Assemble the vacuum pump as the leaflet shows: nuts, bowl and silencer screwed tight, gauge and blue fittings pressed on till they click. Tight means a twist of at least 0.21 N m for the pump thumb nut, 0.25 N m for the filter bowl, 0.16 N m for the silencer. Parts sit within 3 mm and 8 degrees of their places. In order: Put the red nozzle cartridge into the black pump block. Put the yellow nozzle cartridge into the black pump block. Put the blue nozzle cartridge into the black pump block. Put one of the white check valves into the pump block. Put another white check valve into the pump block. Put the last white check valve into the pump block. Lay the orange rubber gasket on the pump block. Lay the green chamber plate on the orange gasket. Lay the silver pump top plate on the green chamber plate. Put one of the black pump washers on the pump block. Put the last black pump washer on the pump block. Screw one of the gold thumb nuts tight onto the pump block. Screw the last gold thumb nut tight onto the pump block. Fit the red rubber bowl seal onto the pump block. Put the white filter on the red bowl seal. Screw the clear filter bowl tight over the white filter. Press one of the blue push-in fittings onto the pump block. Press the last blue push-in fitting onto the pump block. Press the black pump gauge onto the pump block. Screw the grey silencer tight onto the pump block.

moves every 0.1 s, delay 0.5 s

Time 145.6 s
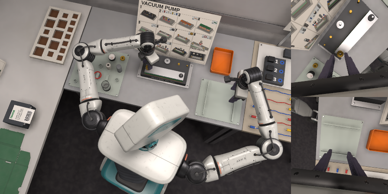C573 R611826358500600500524500597056e627777287 L504829402500600500559500420036e432781394

L483503509500482501500
L483504510500482501500
L483505510500482500500
L484505510500482500500
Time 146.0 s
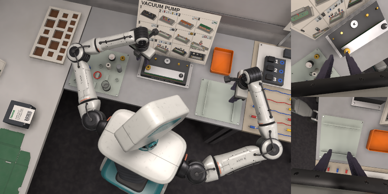C573 R611827358500600500524500597056e627777287 L497827406500600500579500439044e426779393

L484505510500482500500
L483505510500482500500
L483505509500482500500
L484506509500481500500e489500495
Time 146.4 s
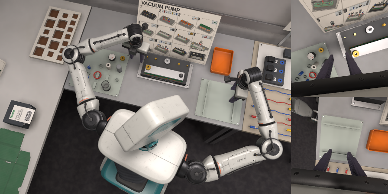C573 R611826358500600500524500597056e627777287 L490828410500600500593500464044e420780391

L485507509500482501500e490499495
L485508509500482501500
L485509509500482500500
L486511508500482500500
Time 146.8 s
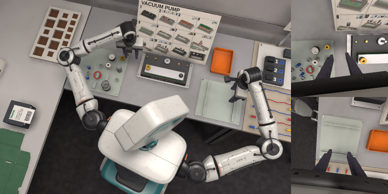C573 R611826358500600500524500597056e627777287 L482831414500600500600500491044e415782389

L487513508501482500500
L489515506501482500500
L492517505500482500500
L495518503500483500500
